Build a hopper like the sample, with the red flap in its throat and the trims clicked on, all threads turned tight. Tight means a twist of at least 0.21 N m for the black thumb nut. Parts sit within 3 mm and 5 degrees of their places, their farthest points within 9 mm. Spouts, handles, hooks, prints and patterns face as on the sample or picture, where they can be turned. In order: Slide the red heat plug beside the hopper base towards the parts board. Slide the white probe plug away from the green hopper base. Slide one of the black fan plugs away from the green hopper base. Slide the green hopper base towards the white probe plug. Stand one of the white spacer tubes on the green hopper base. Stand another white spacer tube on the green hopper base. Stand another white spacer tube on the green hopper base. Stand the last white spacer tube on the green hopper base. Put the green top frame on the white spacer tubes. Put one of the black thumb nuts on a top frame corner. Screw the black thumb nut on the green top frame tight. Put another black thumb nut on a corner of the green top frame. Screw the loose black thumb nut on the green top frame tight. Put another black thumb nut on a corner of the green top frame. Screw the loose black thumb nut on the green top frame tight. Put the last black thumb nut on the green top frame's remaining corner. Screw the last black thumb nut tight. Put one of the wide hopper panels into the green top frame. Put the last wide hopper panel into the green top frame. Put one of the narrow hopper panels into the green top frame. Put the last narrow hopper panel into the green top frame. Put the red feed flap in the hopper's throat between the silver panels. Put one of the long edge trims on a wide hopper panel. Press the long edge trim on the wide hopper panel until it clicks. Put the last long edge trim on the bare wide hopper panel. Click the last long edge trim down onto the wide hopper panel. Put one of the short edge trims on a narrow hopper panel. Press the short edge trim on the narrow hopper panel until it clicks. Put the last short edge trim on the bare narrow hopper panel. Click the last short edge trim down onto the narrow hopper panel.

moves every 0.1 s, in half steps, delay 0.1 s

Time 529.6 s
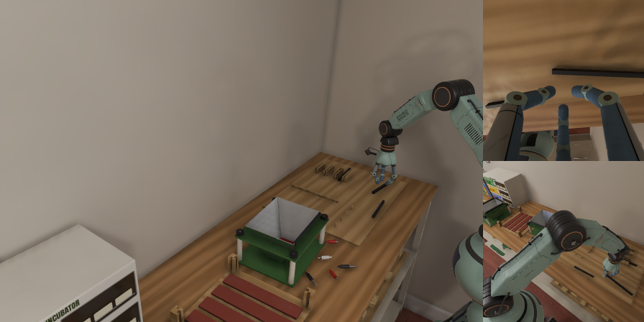C527 R667716640503600494597499524030t500477646i520511646m480511646e686601578

R538516572
R529512554501502498500
R519506534501502498500
R505502513
hold
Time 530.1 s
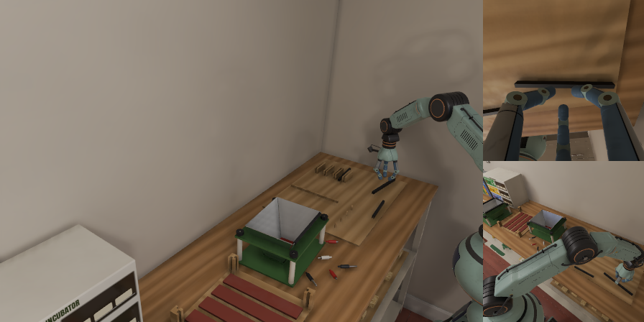C527 R673719652504600493597497523030t500477646i520511646m480511646e690611585

hold
R500500500
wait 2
R501514503498502499500
R499526506
R499530506499502497500
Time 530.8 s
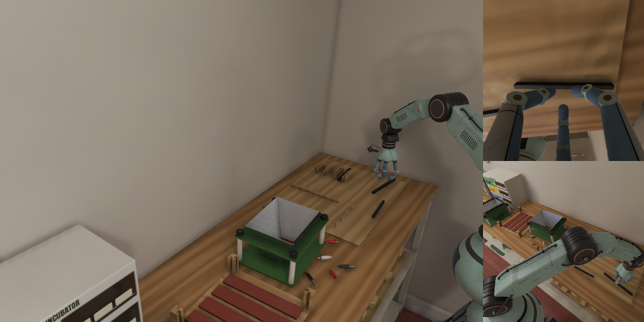C527 R673721653505600493598497522030t500477646i520511646m480511646e689614586

R499532502
R500530500
R500528500
R500516500
hold
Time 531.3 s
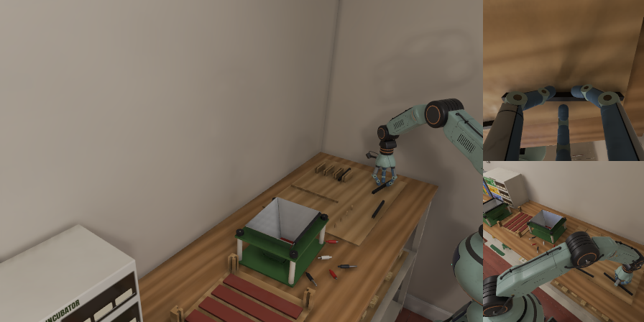C527 R673728653506600493598496521030t500477646i520511646m480511646e689619588

hold
hold
Rt500504500i496498500m504498500
hold
Rt500505500i496498500m504498500
Rt500505500i496498500m504498500
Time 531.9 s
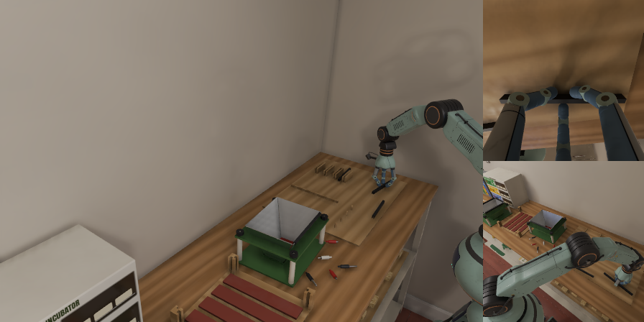C527 R673729653506600493598496521022t500481646i517509646m484509646e689619588

Rt500504500i496498500m504498500
Rt500505500i496498500m504498500
Rt500505500i496498500m502499500
Rt500499500i496497500m499500500
Rt500498500i495497500
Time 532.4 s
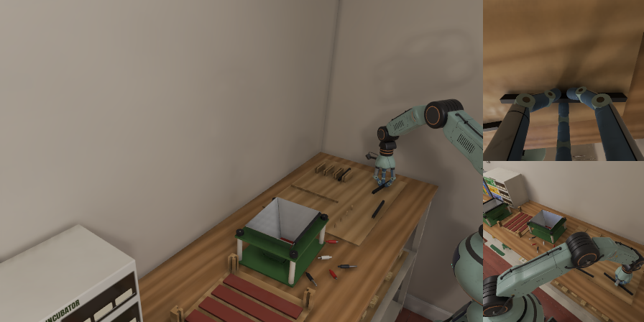C527 R673728653506600493598496521014t500486647i512507647m486509647e689619588

Ri495497500
Ri494497500
Ri494497499
Rt500504499i495498497m506498498
Rt500508497i491496494m511495495
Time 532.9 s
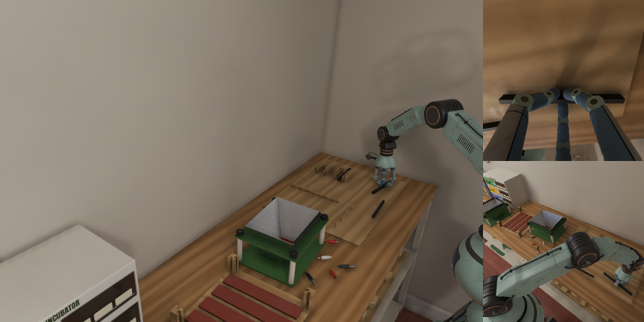C527 R673729653506600493598496521011t500485647i507503648m484508647e689619588

Rt500511494i486493490m516492491
hold
R500492500t500508496m515492492
R500476500t500507497
R500462500
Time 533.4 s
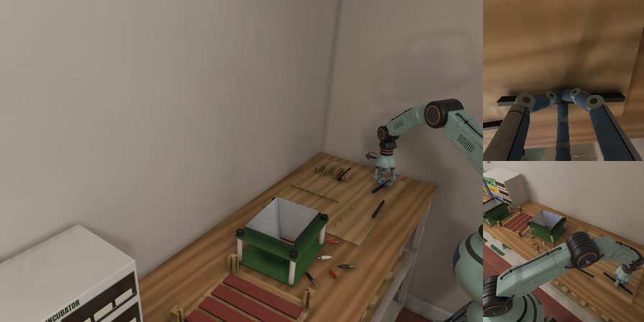C527 R673726653506600493598496521006t500490645i506501645m486507646e689618587

R498454499500498500500
R487460494499488502500i486496492
R469468485498472504500
R454476475497456505500
R441478471499446506500
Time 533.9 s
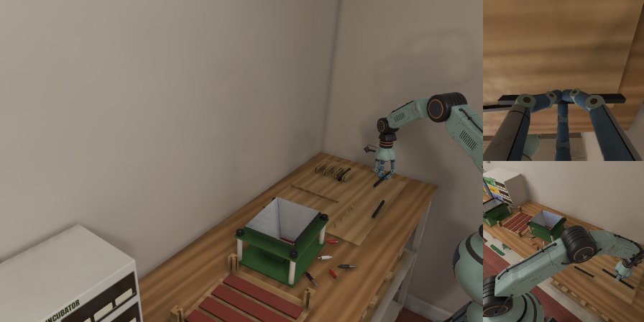C527 R667717650505600493592499540006t500490645i506501645m486507646e687610583

R434478466498440508500
R433478465496438507500
R434478466497438505500
R432478467499436506500
R432478467498436508500
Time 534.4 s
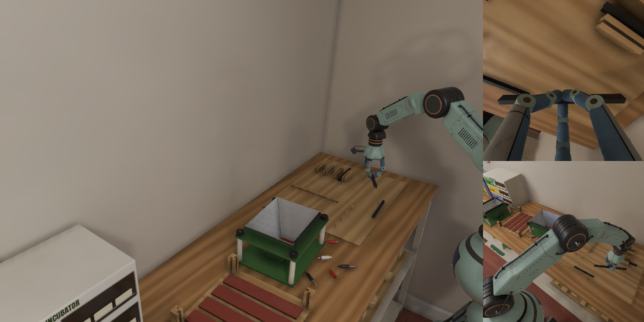C527 R649711641502600494554504584006t500490645i506501645m486507646e679604577

R433476465498436508500
R434478466501438507500
R432478467501436507500
R432478467501436507500
R433478465501436507500
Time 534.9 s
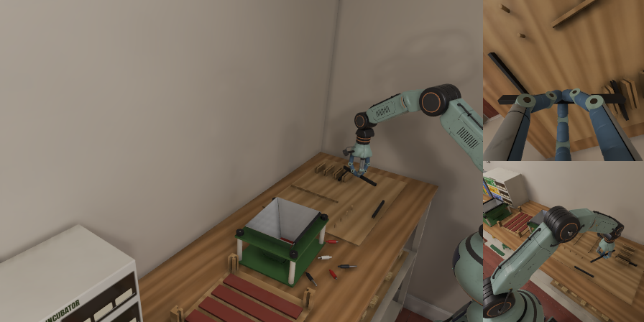C527 R630704631499600495495505600006t500490645i506501645m486507646e672601570

R433478465502438505500
R434478466502438505500
R434478466501436507500
R434478467501438507500
R432478467504438506500
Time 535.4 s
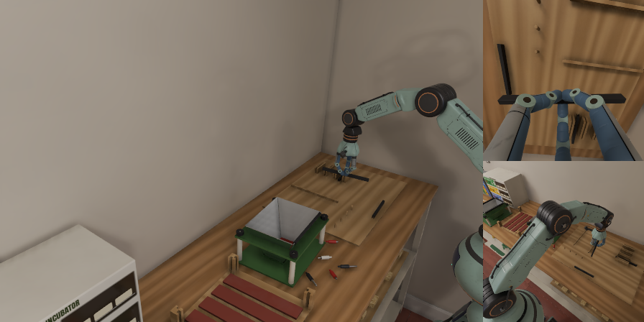C527 R612698622495600495440501580006t500490645i506501645m486507646e665599564

R431478464504436506500i486497492m516493492
R433476465504436506500
R434478466504438506500
R433478465506436505500
R434478468506438505500
